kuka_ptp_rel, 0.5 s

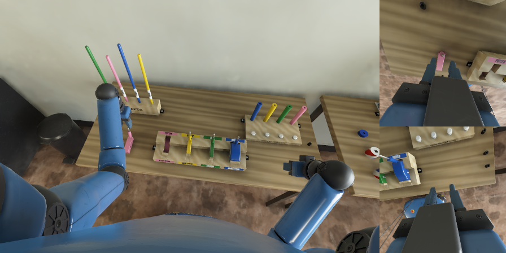R joints 33 -13 133 13 -100 -29, 378 -350 189, 41 1 -91, 1 -100 0, 34. L joints 18 19 87 0 -106 -18, 528 363 125, 1 0 -100, 0 -100 0, 34. Torso joints 641. Base. Camera 98 8 872, 52 6 -85, 11 -99 0

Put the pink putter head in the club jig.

R: PTP_REL {A1 -0.03, A2 -0.03, A3 0.06, A4 -0.02, A5 -0.01, A6 0.02}
L: PTP_REL {A1 0.25, A2 -0.32, A3 -1.42, A4 -0.03, A5 1.35, A6 -0.30}
